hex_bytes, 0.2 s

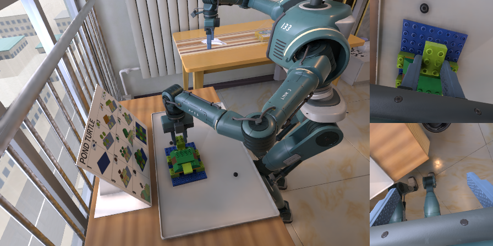R 95 445 1167, 0 100 0, 20 0 98, 110. L -71 620 637, 0 100 0, 97 0 23, 30. Base. Camera 700, -5 64 77, 100 8 0

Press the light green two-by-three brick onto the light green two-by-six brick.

800800800800800800000808802818800800800FDF800800800
